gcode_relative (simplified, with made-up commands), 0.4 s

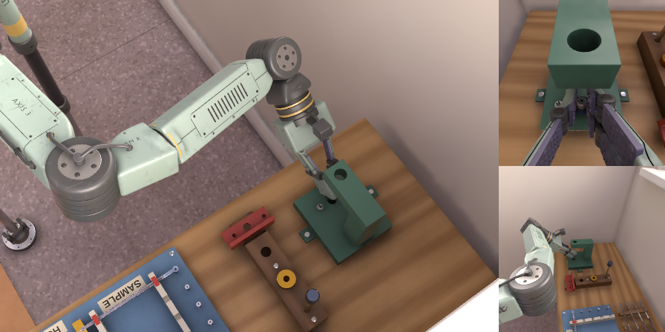R 819 250 71, 73 -21 -65, -28 -96 0, 12. Camera 981 -176 1218, -24 29 -93, 77 64 0

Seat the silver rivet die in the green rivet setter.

G91 G1 X4.6 Y-1.2 Z-1.2 A0.0 B0.0 C0.0 S8.7
